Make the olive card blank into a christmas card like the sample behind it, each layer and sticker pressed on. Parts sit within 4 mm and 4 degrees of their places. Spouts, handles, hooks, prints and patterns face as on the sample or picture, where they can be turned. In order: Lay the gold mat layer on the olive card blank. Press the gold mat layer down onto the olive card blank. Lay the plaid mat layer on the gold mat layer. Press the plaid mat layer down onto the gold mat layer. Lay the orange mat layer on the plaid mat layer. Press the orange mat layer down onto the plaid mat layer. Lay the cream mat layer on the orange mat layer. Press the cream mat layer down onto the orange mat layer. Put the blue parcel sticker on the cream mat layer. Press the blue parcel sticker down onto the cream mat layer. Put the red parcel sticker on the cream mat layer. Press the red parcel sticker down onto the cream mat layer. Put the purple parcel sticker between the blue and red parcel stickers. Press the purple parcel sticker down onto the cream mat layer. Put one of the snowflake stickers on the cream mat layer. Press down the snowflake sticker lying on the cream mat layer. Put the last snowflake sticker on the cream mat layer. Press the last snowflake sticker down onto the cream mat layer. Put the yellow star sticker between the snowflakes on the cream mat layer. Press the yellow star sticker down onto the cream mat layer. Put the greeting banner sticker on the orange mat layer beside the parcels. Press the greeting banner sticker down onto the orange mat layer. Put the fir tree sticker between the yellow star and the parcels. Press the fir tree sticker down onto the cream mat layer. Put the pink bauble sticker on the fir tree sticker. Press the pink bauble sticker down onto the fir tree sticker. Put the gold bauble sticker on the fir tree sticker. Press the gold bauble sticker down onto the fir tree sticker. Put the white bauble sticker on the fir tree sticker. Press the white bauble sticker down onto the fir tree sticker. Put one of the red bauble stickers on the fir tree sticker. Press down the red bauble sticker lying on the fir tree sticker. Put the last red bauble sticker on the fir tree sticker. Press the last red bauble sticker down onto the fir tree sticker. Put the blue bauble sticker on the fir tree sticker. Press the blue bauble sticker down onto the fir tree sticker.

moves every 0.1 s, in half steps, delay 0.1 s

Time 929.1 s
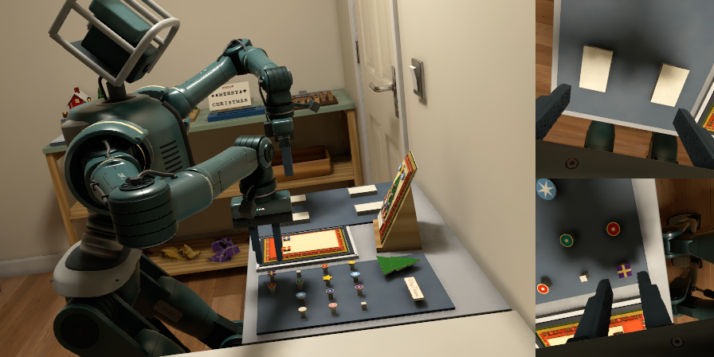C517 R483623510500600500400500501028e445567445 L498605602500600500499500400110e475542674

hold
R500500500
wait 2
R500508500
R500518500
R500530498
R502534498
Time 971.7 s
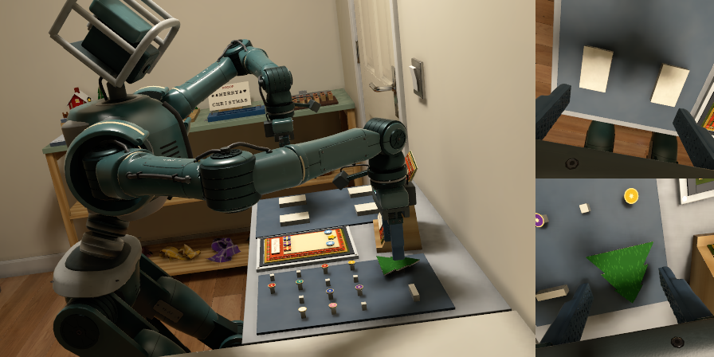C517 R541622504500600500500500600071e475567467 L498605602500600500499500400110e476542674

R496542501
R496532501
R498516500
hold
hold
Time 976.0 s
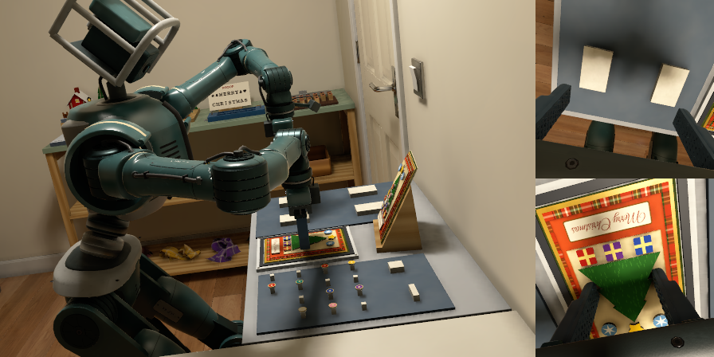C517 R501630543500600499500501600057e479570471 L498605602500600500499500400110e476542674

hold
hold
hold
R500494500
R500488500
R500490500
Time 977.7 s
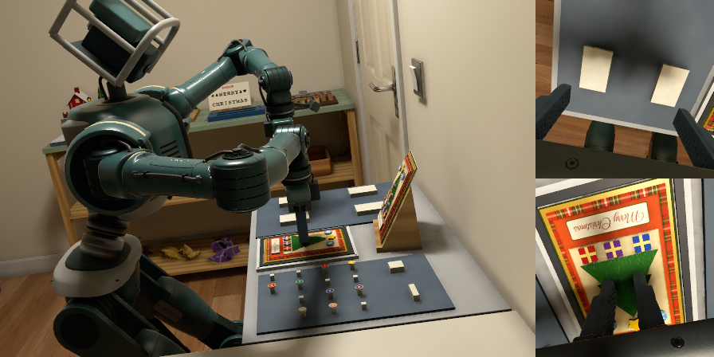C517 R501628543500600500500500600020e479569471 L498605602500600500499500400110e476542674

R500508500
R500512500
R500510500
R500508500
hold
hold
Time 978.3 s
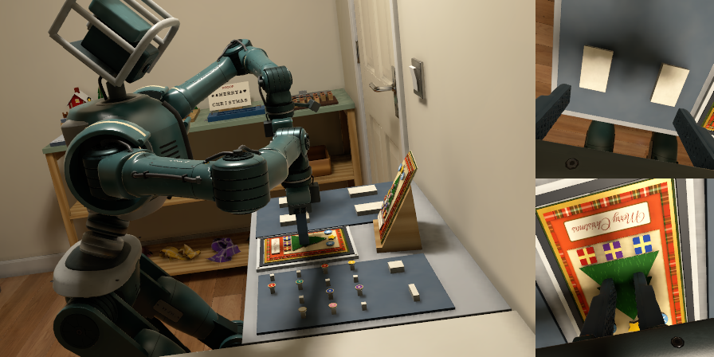C517 R501629543500600499500501600020e479570472 L498605602500600500499500400110e476542674

R500500500e499494496
R500492500e500490498
R500480498e498486498
R501472494502496500506
R504478471502484500500
R508488442500470500500
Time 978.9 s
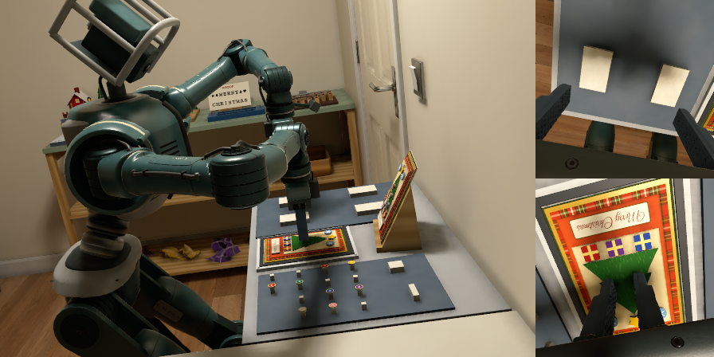C517 R501625542500600500498500600026e477567469 L498605602500600500499500400110e476542674

R509494414500456500500
R511496397500444498500
R512498389502440498500
R512498387500440498500
R512498387500440498500
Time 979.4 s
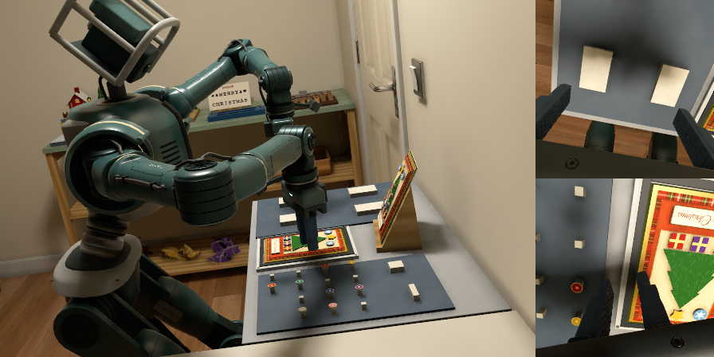C517 R504624518500600500456500590026e460568453 L498605602500600500499500400110e476542674

R512498387500438498500
R513498385500438498500
R514498387498438498500
R514498389498440498500
R513498395500442498500e457494484 Le500500500
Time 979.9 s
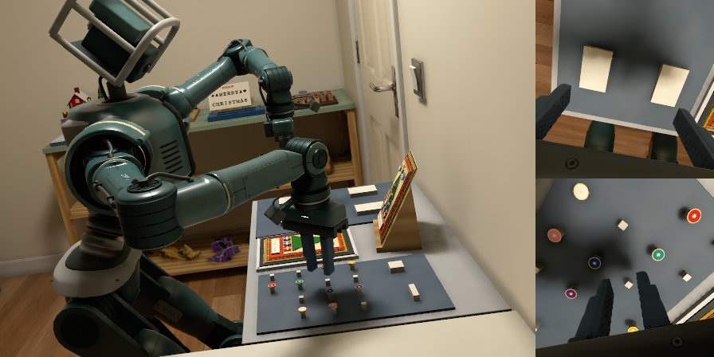C517 R507623488500600500416500554026e443569444 L498605602500600500499500400110e476542674

R508498418500454500500
R506498445498470498500
R502500473498484500500
hold
hold
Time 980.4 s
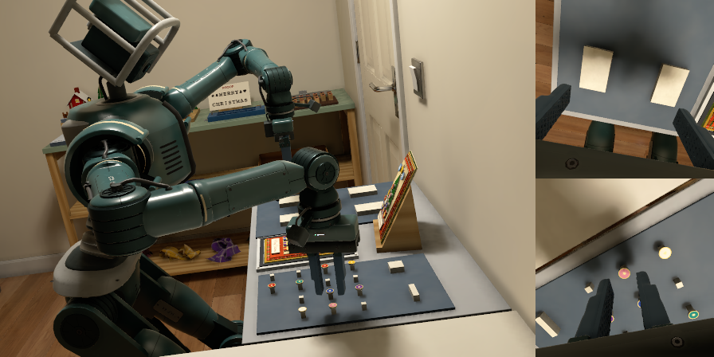C517 R508623473500600500404500527026e439568443 L498605602500600500499500400110e476542674

hold
R500508500
R500518500
R500530502
R500534502
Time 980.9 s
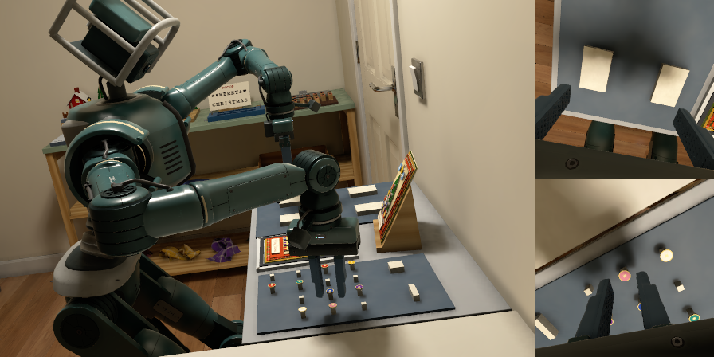C517 R508625473500600500404500527026e439569443 L498605602500600500499500400110e476542674

R498526502
hold
R500502500
hold
R500500500500500498483
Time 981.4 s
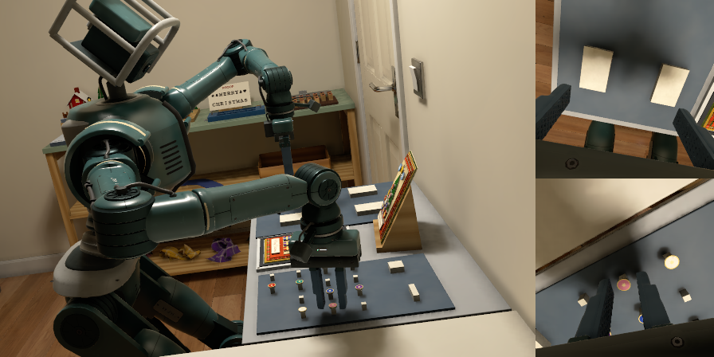C517 R508630473500600500404500527026e439569443 L498605602500600500499500400110e476542674

hold
R500500500500500500500
hold
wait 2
R500496500
R500490500
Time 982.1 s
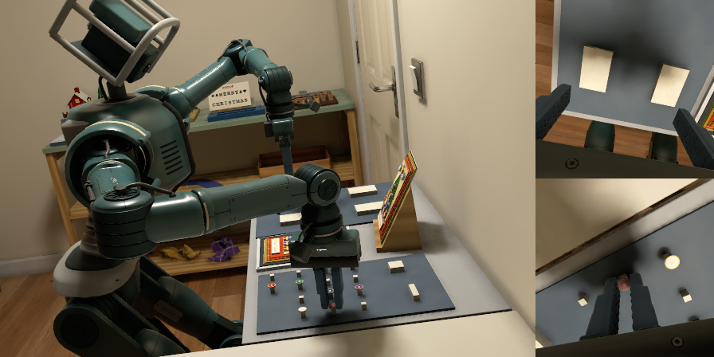C517 R508629473500600500404500526013e439569443 L498605602500600500499500400110e476542674

R501484506
R498480514
R496482539
R492490572
R490496598
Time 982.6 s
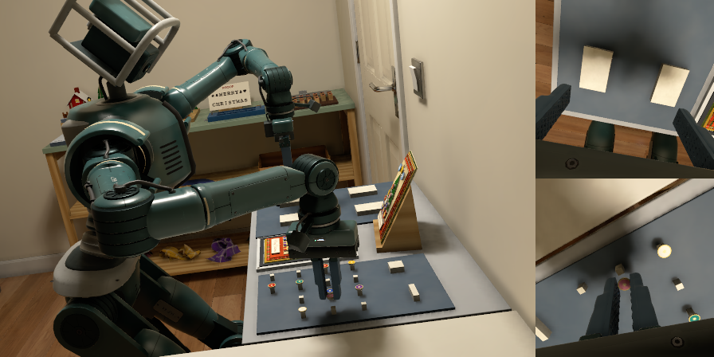C517 R508625478500600500404500527013e442569444 L498605602500600500499500400110e476542674

R488500611502500502500
R486500613e558494526 Le500500500
R484500614e564492533
R486500613e569496540
R486500613e572496548
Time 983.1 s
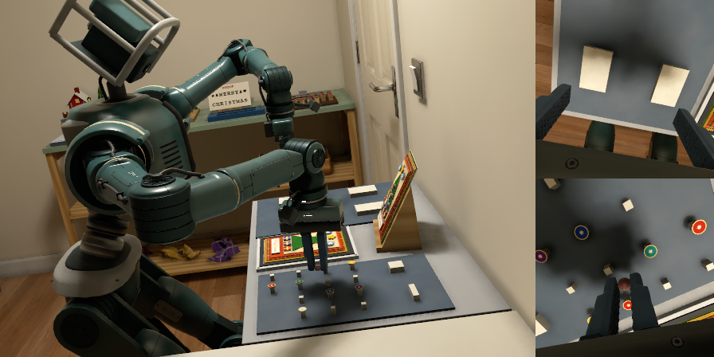C517 R504625507500600500404500527013e457568451 L498605602500600500499500400110e476542674

R488500613
R488500613
R489500603500500502500
R490500582
R494500555
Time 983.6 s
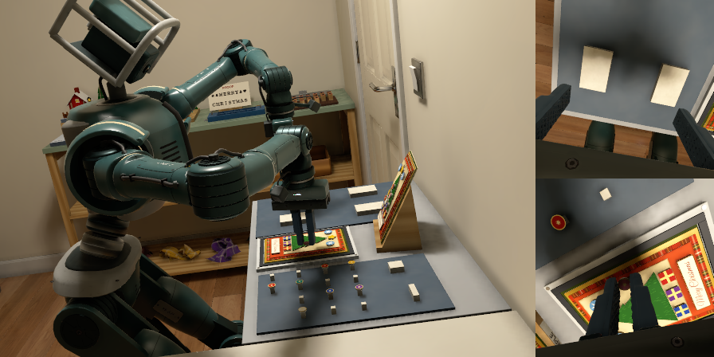C517 R501625535500600499404500526013e475568467 L498605602500600500499500400110e476542674

R498500527
R499500508
hold
hold
hold
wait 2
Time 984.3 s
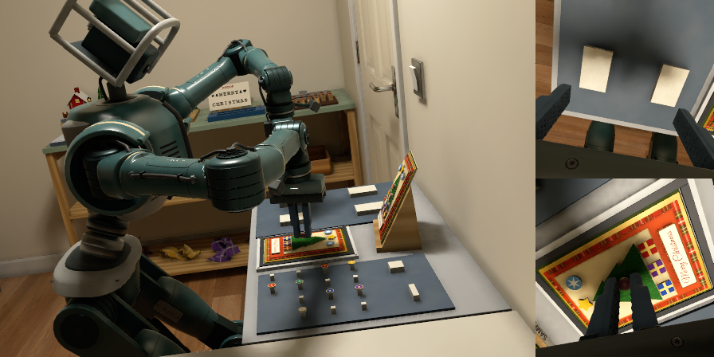C517 R501625541500600500404500527013e477568469 L498605602500600500499500400110e476542674

R500500498
hold
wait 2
R500504500
R500510500
R500516500
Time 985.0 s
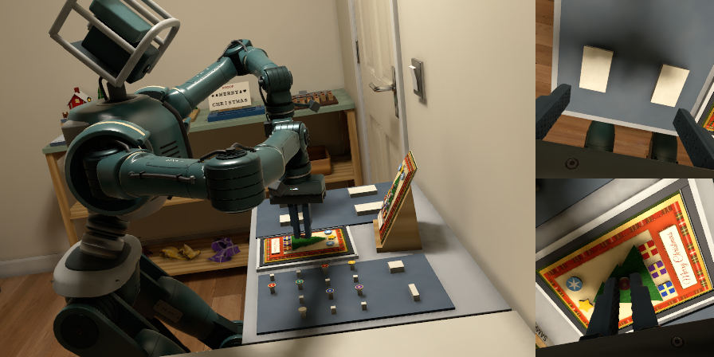C517 R501626540500600500404500527013e477568469 L498605602500600500499500400110e476542674

R500516500
R500512500
R500506500500500500510
R500502500500500500506
hold
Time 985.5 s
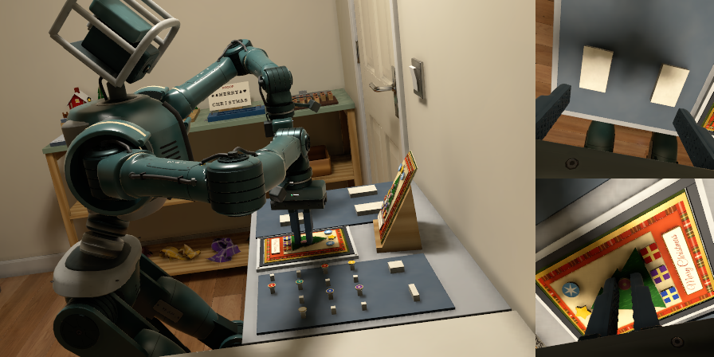C517 R501629540500600500404500526018e477570469 L498605602500600500499500400110e476542674

hold
R500498500
R500492500
R500488500
R500490500
hold
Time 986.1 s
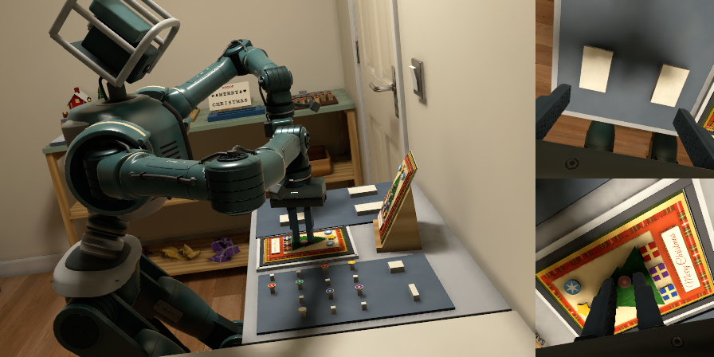C517 R501627540500600500404500527019e477569469 L498605602500600500499500400110e476542674

hold
R500500500500500500488
hold
hold
hold
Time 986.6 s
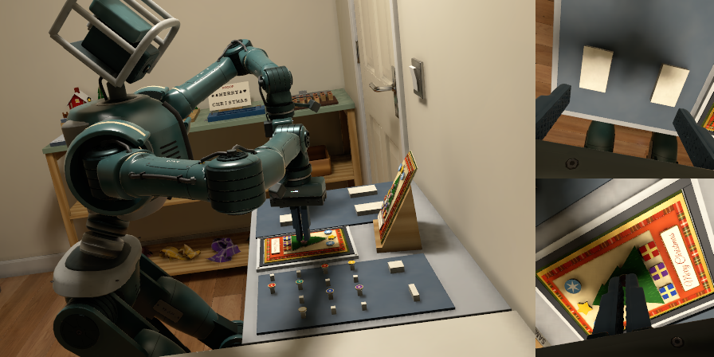C517 R501627540500600500404500527004e477569469 L498605602500600500499500400110e476542674

hold
R500506500
R500510500
R500512500
R500510500
hold
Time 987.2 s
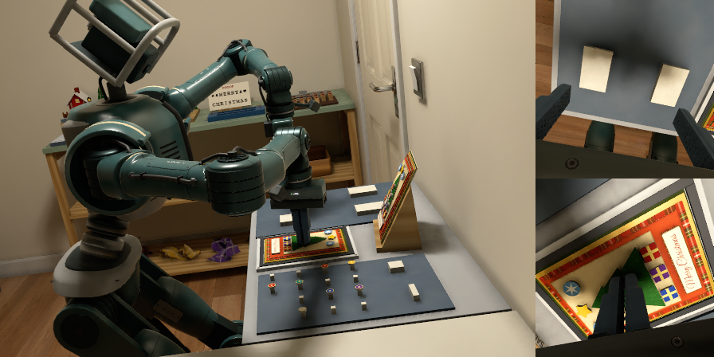C517 R501628540500600500404500527004e477569469 L498605602500600500499500400110e476542674

hold
R500502500
R500494500
R500484500
R503476495500498500522
R517480475500488500500
R535488452502476498500
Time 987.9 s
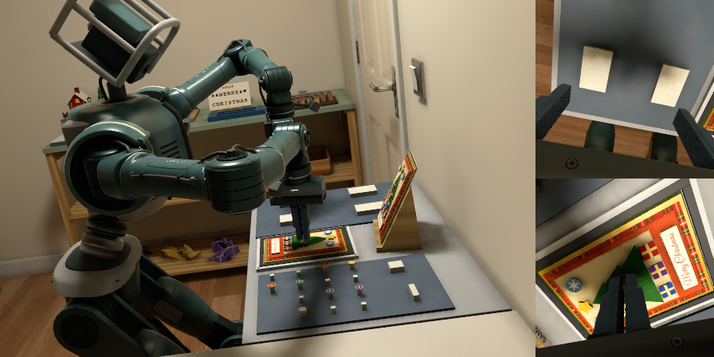C517 R501625540500600500403500525012e476568468 L498605602500600500499500400110e476542674

R550494428502466498500e469490466
R560496414500458498500
R565496409500454498500
R562496412500454498500
R548498428500462498500
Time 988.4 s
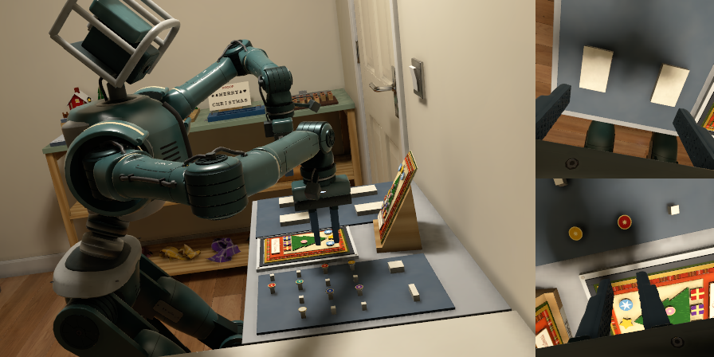C517 R515623520500600500400500491026e468567460 L498605602500600500499500400110e475542674

R535498450500474500500
R519498475498486500500
R507498491
hold
hold
